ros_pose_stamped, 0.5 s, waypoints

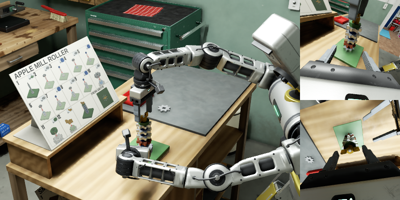R 577 -92 183, 0 0 -100, 48 88 0, 72. L 591 5 104, -12 -94 -31, -99 13 0, 80. Base. Camera 488 1280 1008, 4 -87 -49, -100 -4 -1
right_pose: {position: {x: 0.5773, y: -0.0921, z: 0.1835}, orientation: {x: 0.246, y: 0.969, z: 0.001, w: 0.001}}
right_gripper: {position: 0.0720}
left_pose: {position: {x: 0.5906, y: 0.0045, z: 0.1043}, orientation: {x: 0.532, y: -0.609, z: 0.388, w: 0.441}}
left_gripper: {position: 0.0800}
base: {forward: 0.0000, left: 0.0000, turn_left: 0.000}

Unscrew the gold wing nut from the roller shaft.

right_pose: {position: {x: 0.5764, y: -0.0915, z: 0.1729}, orientation: {x: 0.250, y: 0.968, z: 0.001, w: 0.001}}
right_gripper: {position: 0.0650}
base: {forward: -0.0002, left: 0.0000, turn_left: 0.000}
